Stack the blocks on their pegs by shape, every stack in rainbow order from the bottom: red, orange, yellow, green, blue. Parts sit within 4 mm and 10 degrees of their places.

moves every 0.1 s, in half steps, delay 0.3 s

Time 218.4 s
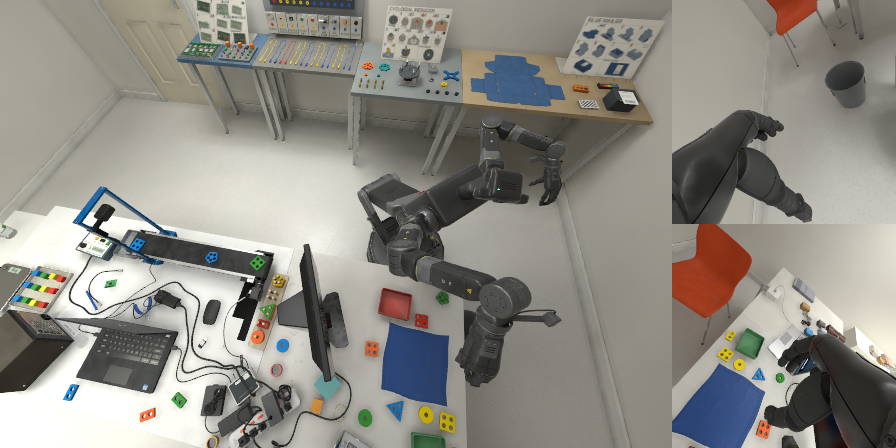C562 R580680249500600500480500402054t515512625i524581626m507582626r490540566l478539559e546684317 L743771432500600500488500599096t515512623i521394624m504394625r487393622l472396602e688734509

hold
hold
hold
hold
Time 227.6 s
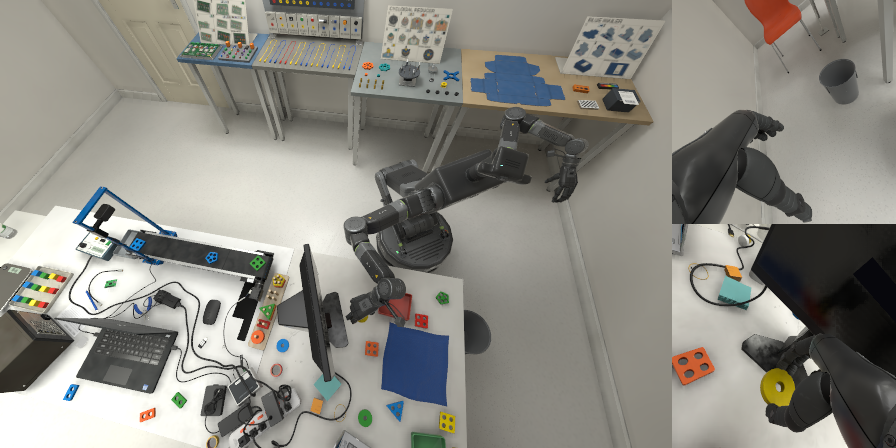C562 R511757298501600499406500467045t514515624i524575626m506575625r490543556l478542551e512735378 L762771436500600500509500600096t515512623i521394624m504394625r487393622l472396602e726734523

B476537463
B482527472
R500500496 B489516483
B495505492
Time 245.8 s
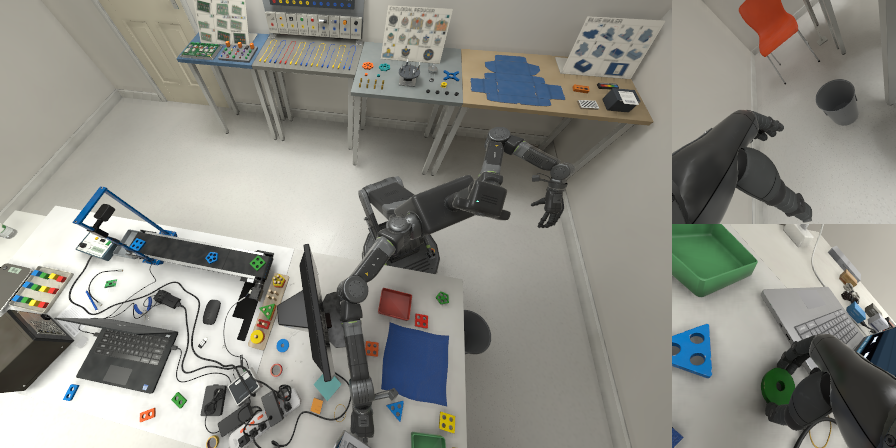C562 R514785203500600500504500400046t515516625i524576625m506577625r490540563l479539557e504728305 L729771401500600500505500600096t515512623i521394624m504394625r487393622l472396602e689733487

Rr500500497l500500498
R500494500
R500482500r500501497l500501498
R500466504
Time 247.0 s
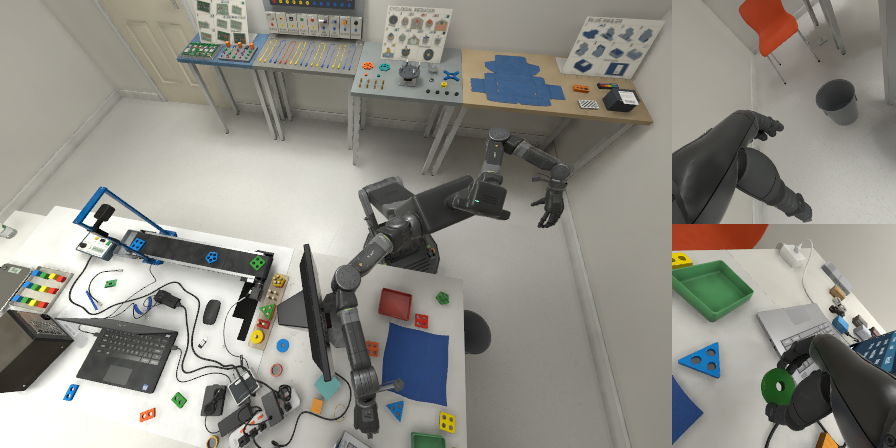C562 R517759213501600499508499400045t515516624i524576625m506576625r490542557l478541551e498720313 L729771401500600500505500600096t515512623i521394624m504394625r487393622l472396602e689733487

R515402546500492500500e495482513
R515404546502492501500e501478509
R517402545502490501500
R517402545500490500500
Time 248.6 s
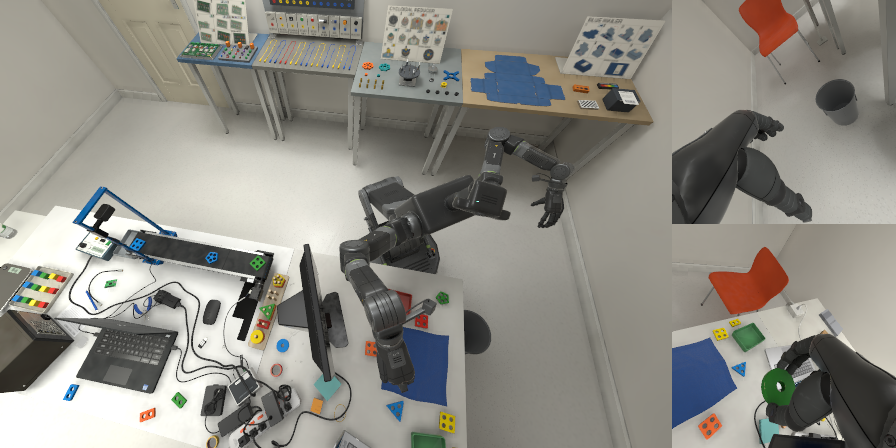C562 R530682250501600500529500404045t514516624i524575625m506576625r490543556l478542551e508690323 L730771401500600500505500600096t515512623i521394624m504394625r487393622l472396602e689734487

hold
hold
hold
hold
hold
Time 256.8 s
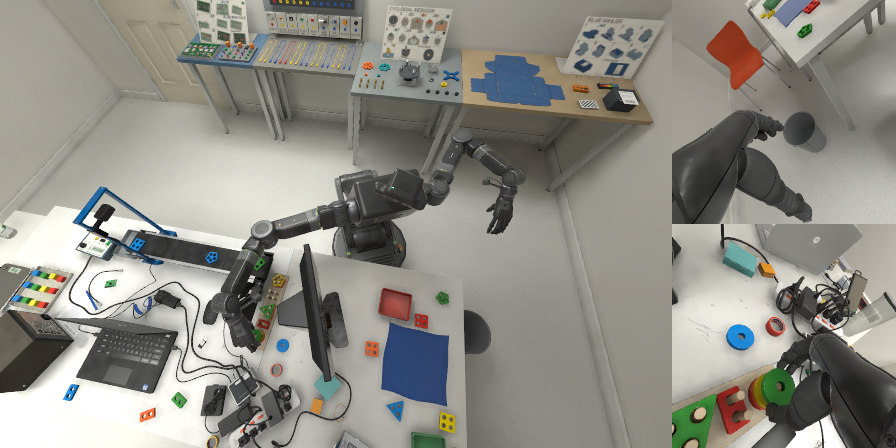C562 R407772272500600500538500408045t515516624i524576626m506576625r490543556l478542551e416736366 L671771395500600500521500598096t515512623i521394624m504394625r487393622l472396602e645734486

R502508501
R500506500
hold
hold
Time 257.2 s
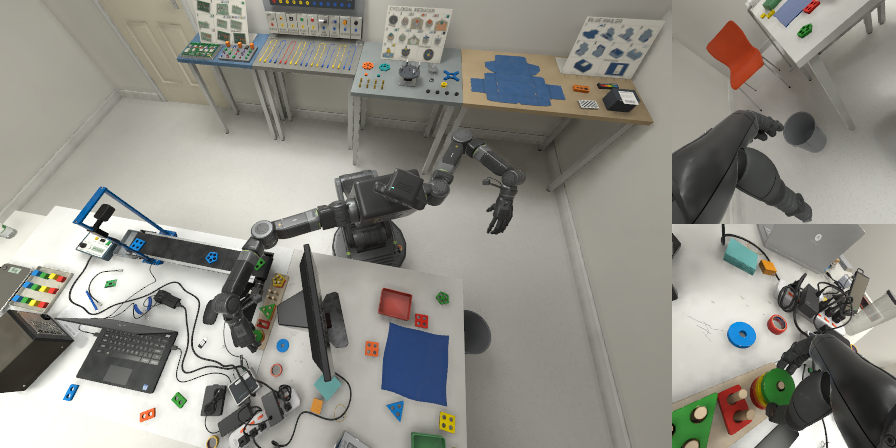C562 R407774272500600500538500408045t515516624i524576626m506576625r490543556l478542551e416737366 L671771395500600500521500598096t515512623i521394624m504394625r487393622l472396602e645734486

hold
Rt501508499i500496499m500496499
Rt499500500i500499500m500499500
Rt500499500i500501500m500501500
Rt500499500i500502500m500502500
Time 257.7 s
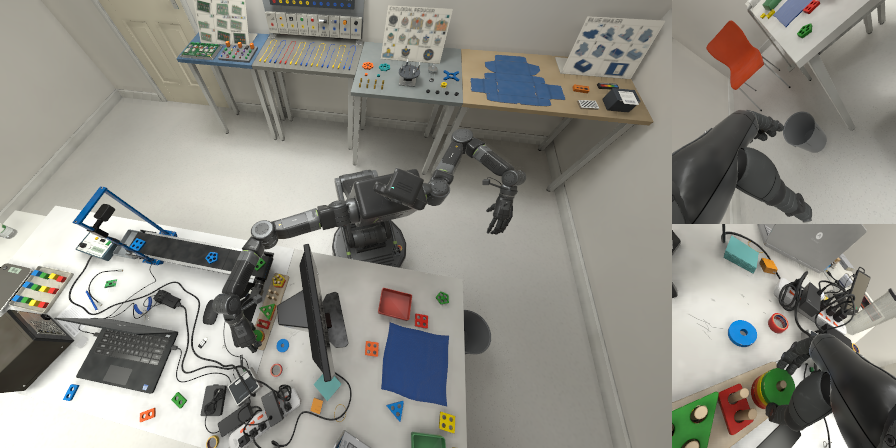C562 R407775272500600500538500408046t515515624i524576625m506576625r490543556l478542551e416737366 L671771395500600500521500598096t515512623i521394624m504394625r487393622l472396602e645734486

Rt500499500i500503500m500503500
Rt500498500i500503500m500503500
Rt500497500i500503500m500503500
Rt500498500i500503500r500498503l500498504
Rr500497504l500499503
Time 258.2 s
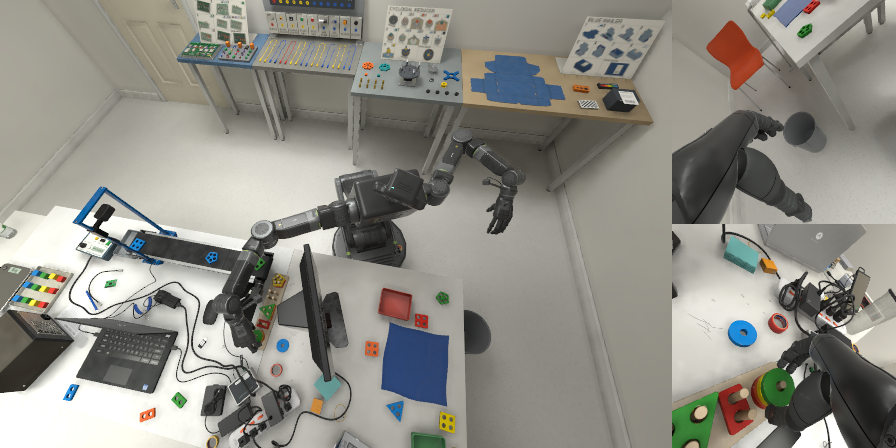C562 R407775272500600500538500408053t514512625i524579625m506580625r490543556l478542551e416737366 L671771395500600500521500598096t515512623i521394624m504394625r487393622l472396602e645734486

Rt501501500r500498506l501498506
Rl501500503
Rl500500503
Rr500500502l500500502
R502496501r500500502
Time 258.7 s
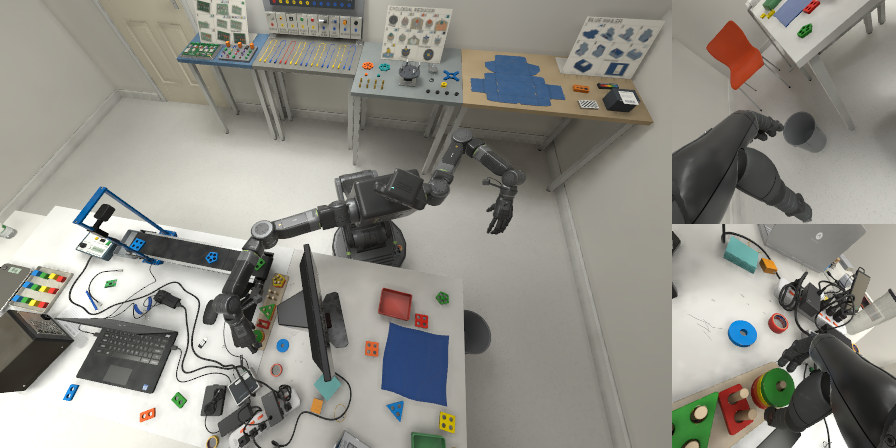C562 R407775272500600500538500408055t515511625i524582625m506582625r490540562l479540556e416737366 L671771395500600500521500598096t515512623i521394624m504394625r487393622l472396602e645734486

R502488501r500500502
R501476503r500500502l501500501
R502450501
R502422501l500499501
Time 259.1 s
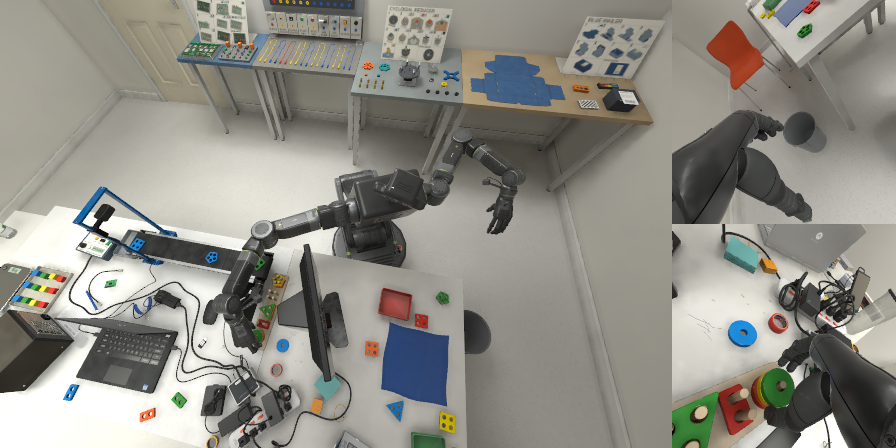C562 R407774272500600500538500408055t515512625i524582625m506582625r490540565l478540558e416737366 L671771395500600500521500598096t515512623i521394624m504394625r487393622l472396602e645734486

R506398500
R507390503
R512386502e515460472
R516386504
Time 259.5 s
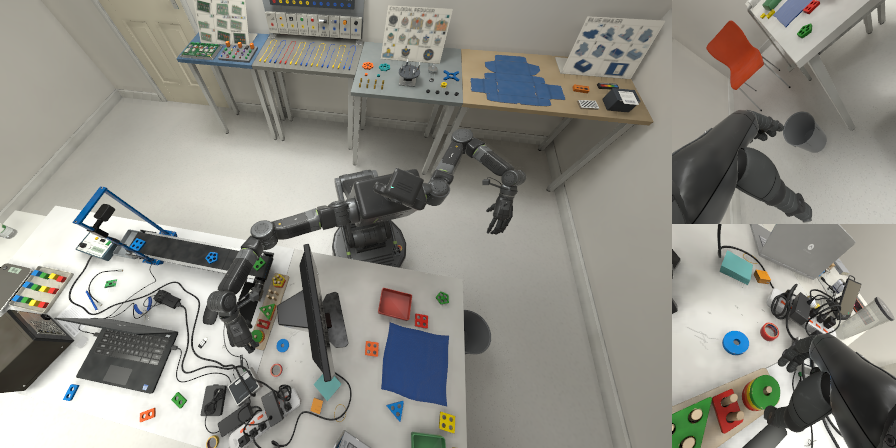C562 R408760272500600500538500408055t515512625i524582625m506582625r490540566l478539560e417732364 L671771395500600500521500598096t515512623i521394624m504394625r487393622l472396602e645734486

R522388504
R528386506500498500500
R535392509
R541394509
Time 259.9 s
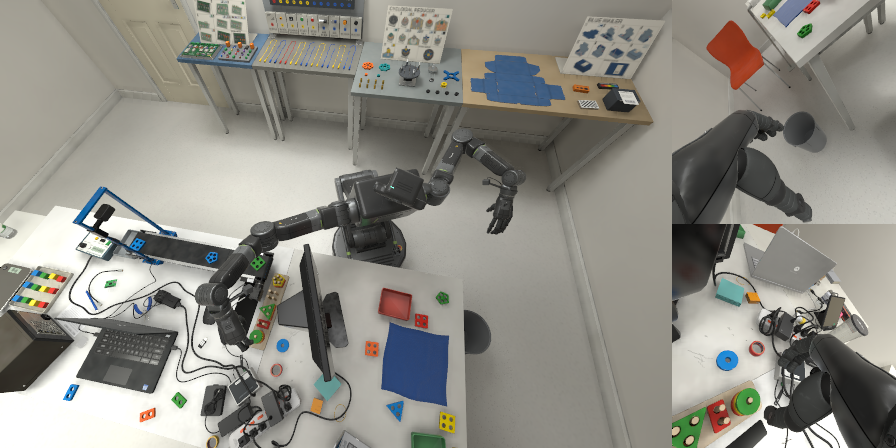C562 R410736272500600500538500408055t515512625i524582625m506582625r490540566l478539560e421722358 L671771395500600500521500598096t515512623i521394624m504394625r487393622l472396602e645734486

R550398510
R557402513
R567408515500498500500
R575416516
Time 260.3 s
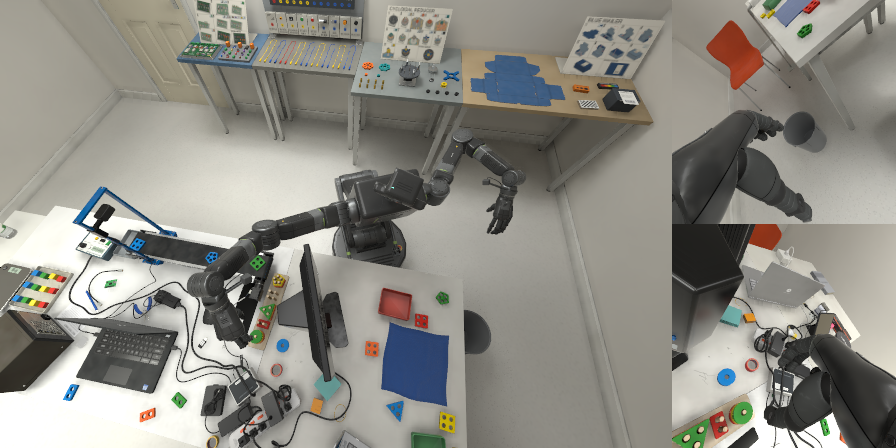C562 R419713274500600499539499408055t515512625i524582625m506582625r490540566l478539560e427710354 L671771395500600500521500598096t515512623i521394624m504394625r487393622l472396602e645734486

R583424519
R588432521
R593442520
R599452521e519478496
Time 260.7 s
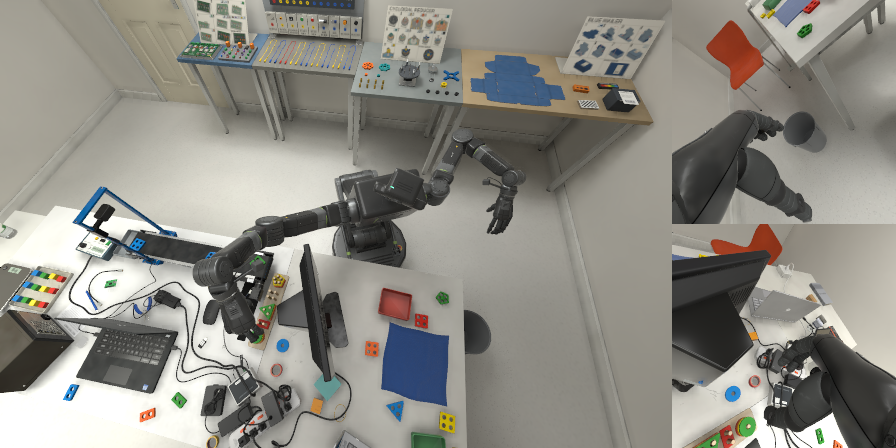C562 R435695278500600499540499408055t515512625i524582625m506582625r490540566l478539560e433699353 L671771395500600500521500598096t515512623i521394624m504394625r487393622l472396602e645734486

R605460523500498500500
R605468523
R602472524
R597480522
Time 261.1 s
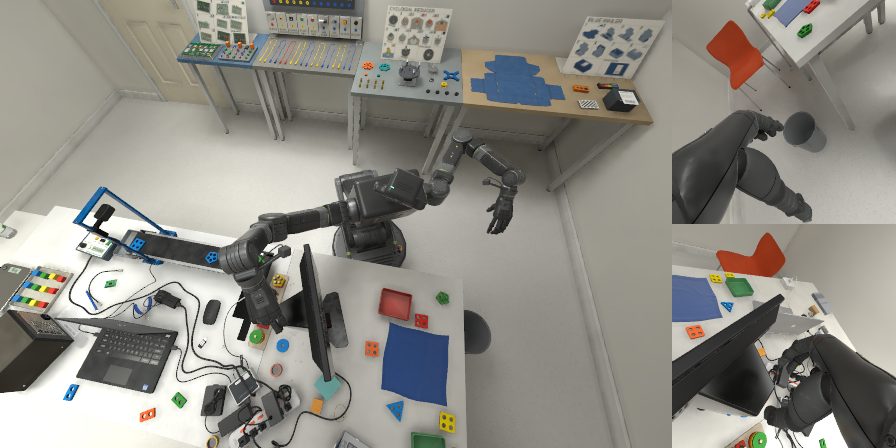C562 R456684282500600499540500408055t515512625i524582625m506582625r490540566l478539560e437694353 L671771395500600500521500598096t515512623i521394624m504394625r487393622l472396602e645734486

R581486518
R559492514
R536494507
R514496503
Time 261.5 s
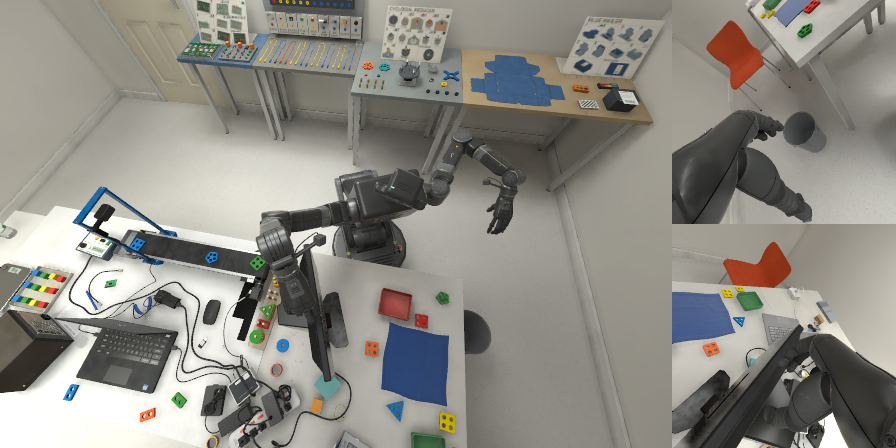C562 R476680287499600499540500408055t515512625i524582625m506582625r490540566l478539560e441690353 L672771395500600500521500598096t515512623i521394624m504394625r487393622l472396602e645734486

hold
hold
hold
hold
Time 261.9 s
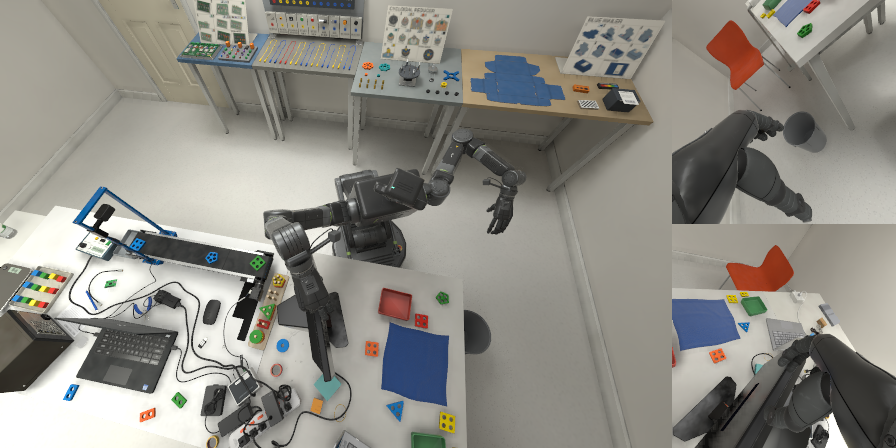C562 R481679288500600499540500408055t515512625i524582625m506582625r490540566l478539560e443688353 L672771395500600500521500598096t515512623i521394624m504394625r487393622l472396602e645734486

hold
R497500501
hold
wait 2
B498502503
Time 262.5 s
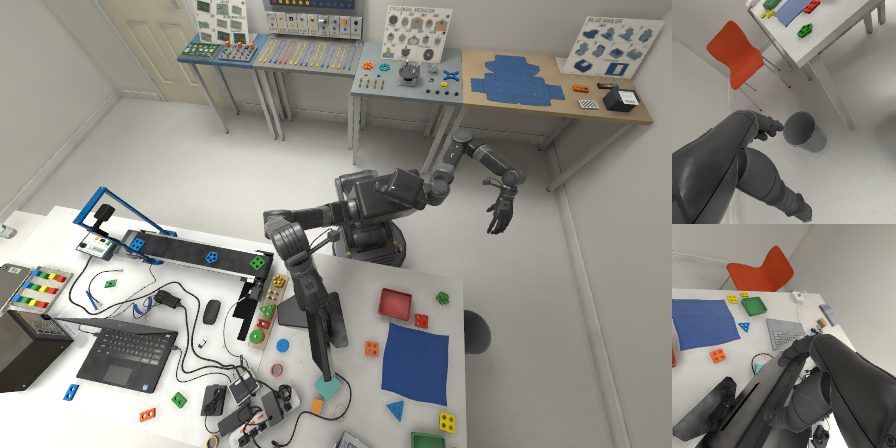C562 R481680288500600499540500408055t515512625i524582625m506582625r490540566l478539560e442689353 L672771395500600500521500598096t515512623i521394624m504394625r487393622l472396602e645734486

B490509513
R501498503 B480519526
B470529538
B462535548
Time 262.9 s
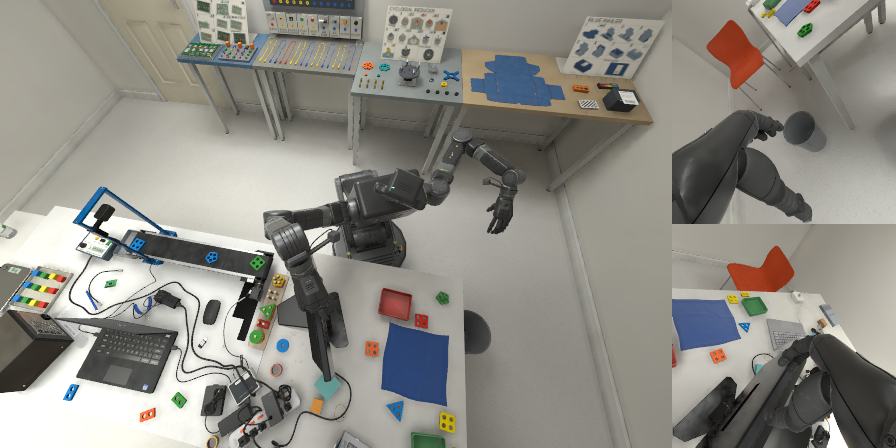C562 R483680287500600500542500409055t515512625i524582625m506582625r490540566l478539560e444689353 L672771397501600500520500598096t515512623i521394624m504394625r487393622l472396602e646734489

B457539555
B455541557
B456539555
B461535550
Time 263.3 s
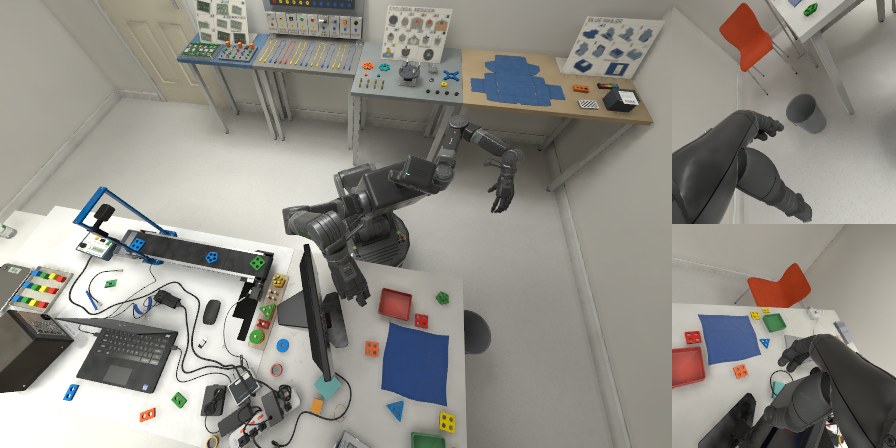C562 R514679300500600499554499416055t515512625i524582625m506582625r490540566l478539560e465688359 L686771435500600500506500600096t515512623i521394624m504394625r487393622l472396602e646734521

B468529541
B477522530
B487512517
hold
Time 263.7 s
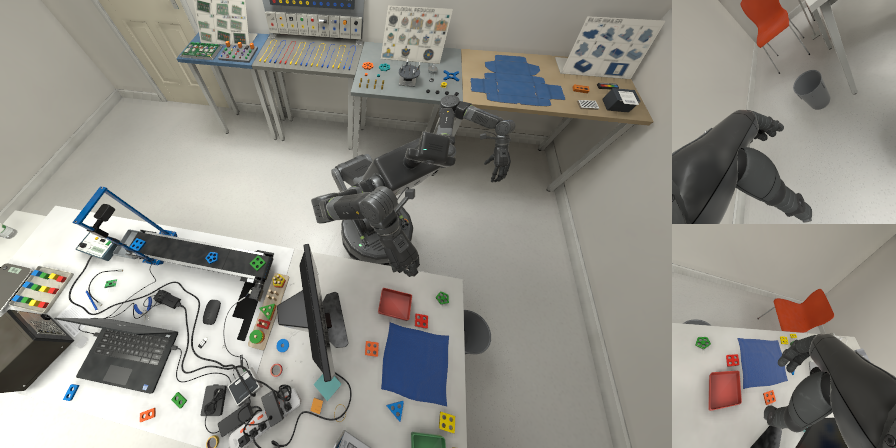C562 R544679318500600499565499424055t515512625i524582625m506582625r490540566l478539560e487689368 L694771477500600499491501600096t515512623i521394624m504394625r487393622l472396602e642734555

hold
hold
hold
hold
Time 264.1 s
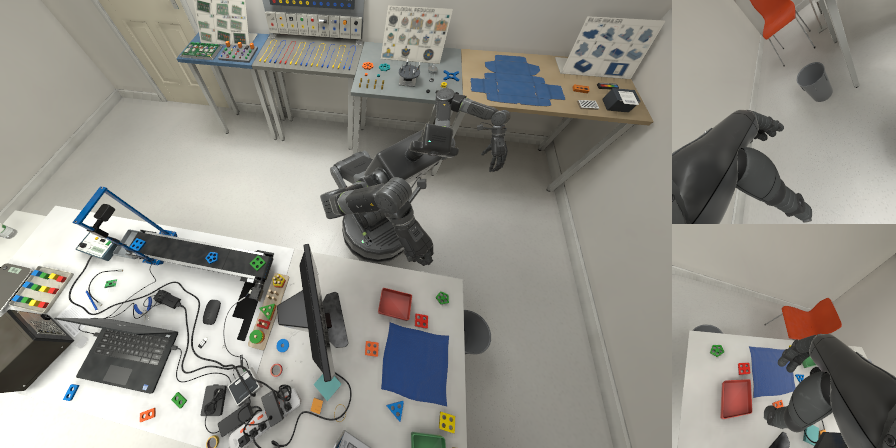C562 R549680321500600499568500426055t515512625i524582625m506582625r490540566l478539560e491689370 L695771484501600500488501599096t515512623i521394624m504394625r487393622l472396602e640734562

hold
hold
hold
R511520498t500497500i500503500m500503500
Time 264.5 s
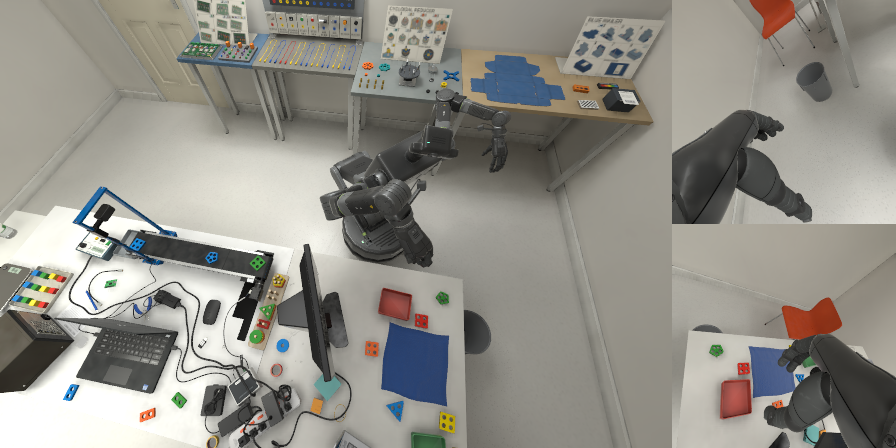C562 R549679321500600499568499426055t515512625i524582625m506582625r490540566l478539560e491689370 L695771484500600500488501599096t515512623i521394624m504394625r487393622l472396602e640734562

R526542495t500495500i500505500m500505500
R540566490502500501500
R547580488
R554586488
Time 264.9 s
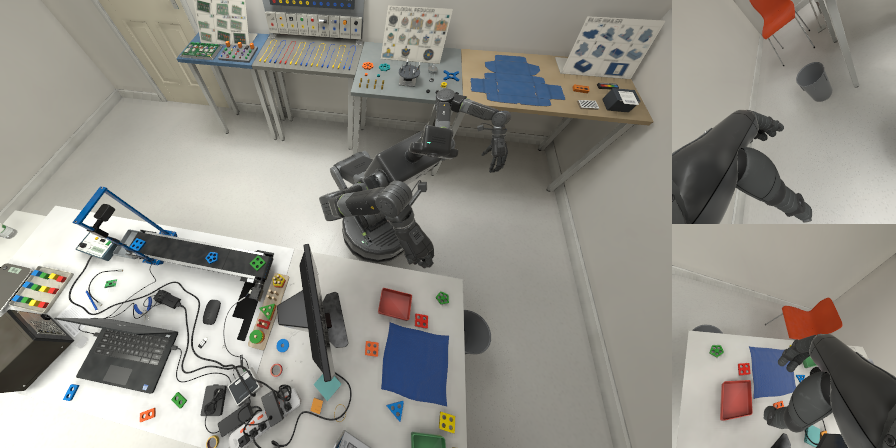C562 R552684321500600499568500426060t515509625i524585626m506584625r490540566l478539560e490691369 L695771484500600500488500599096t515512623i521394624m504394625r487393622l472396602e640734562

R551586489501498498500
R551588489
R551588489e502530477
R554588488500498500500
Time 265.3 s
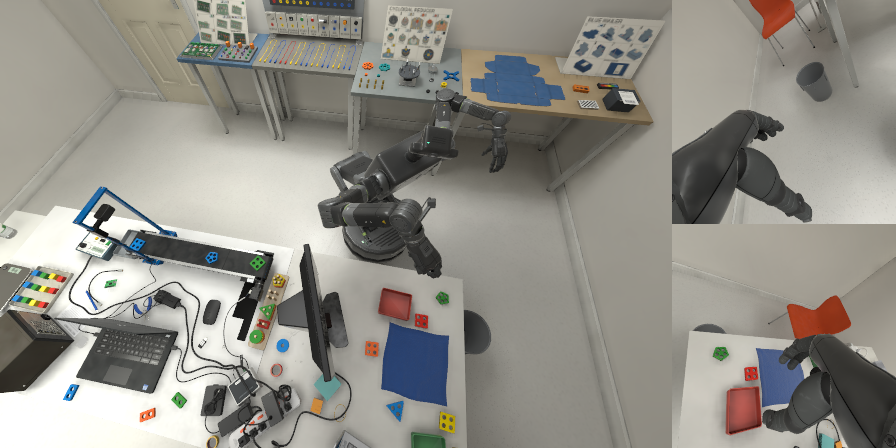C562 R563702318500600500568500427064t515507625i524587625m506586625r490540566l478539560e489697366 L695771484500600500488500599096t515512623i521394624m504394625r487393622l472396602e640734562

R552586488
R551586489
R550588491
R553590490499498497500
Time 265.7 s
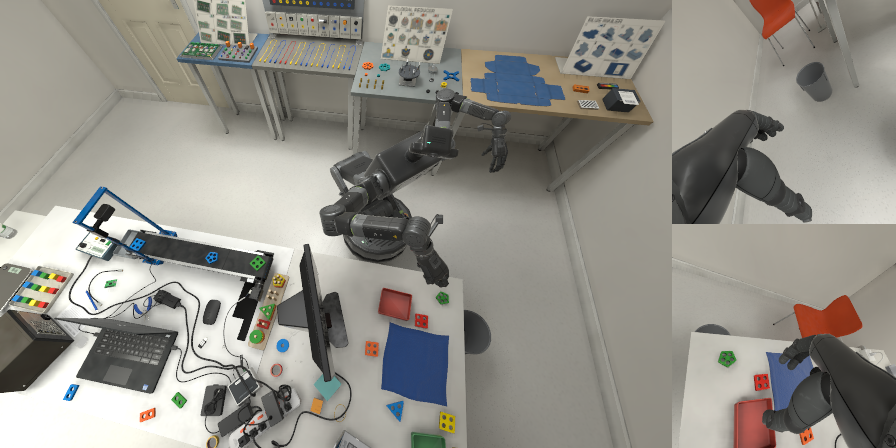C562 R574722315499600500569501428065t515507625i524587625m506586625r490540566l478539560e490702361 L695771484500600500488500599096t515512623i521394624m504394625r487393622l472396602e640734562

R554588488e527522474
R551588489500498500500e534522472
R551588489e538520474
R549588489
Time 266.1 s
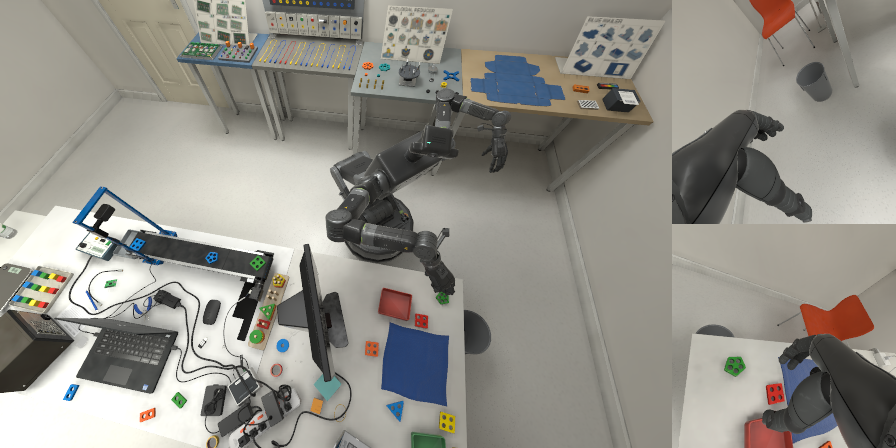C562 R586741313500600500570500428065t515507625i524587625m506586625r490540566l478539560e495705356 L695771484500600500488500599096t515512623i521394624m504394625r487393622l472396602e640734562

R548586491
R546582492
R540572492499498497500
R531556492
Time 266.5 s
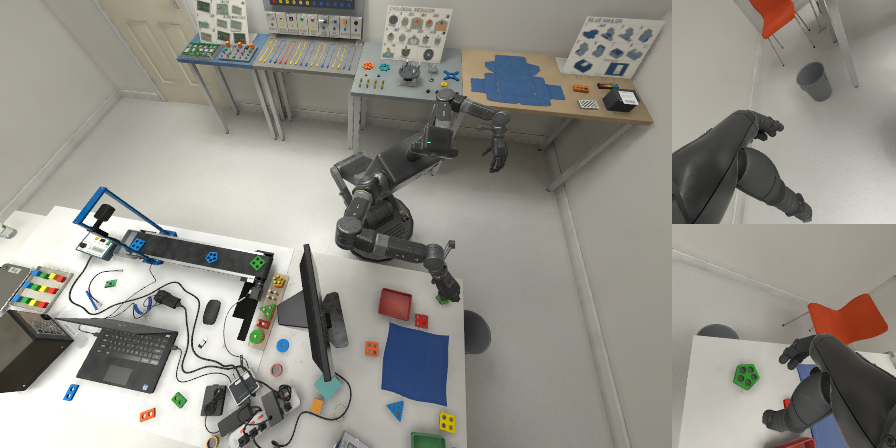C562 R597761311499600501570501429065t515507625i524587625m506586625r490540566l478539560e505709351 L695771484500600500488500599096t515512623i521394624m504394625r487393622l472396602e641734562

R521538495
R511518500
R502504501
hold
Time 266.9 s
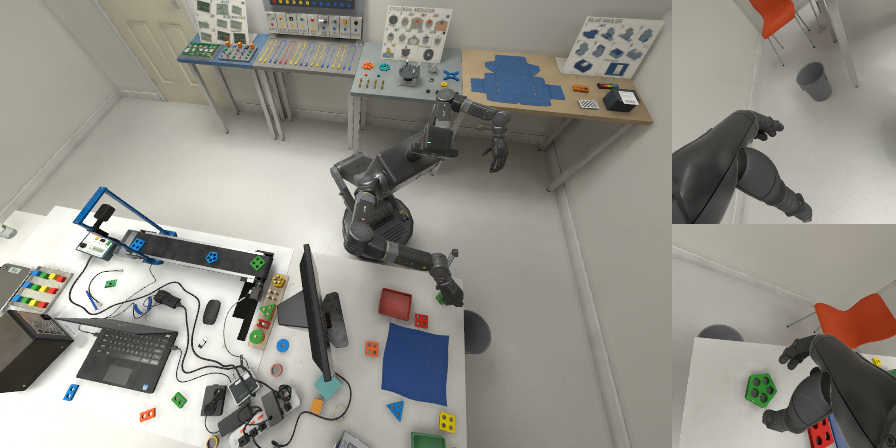C562 R605774309500600501571500429065t515507625i524587625m506586625r490540566l478539560e512712348 L695771484500600500488500599096t515512623i521394624m504394625r487393622l472396602e640734562

hold
R496512499
R496528499500502500500
R496536500e505516493
R497536501e500522494
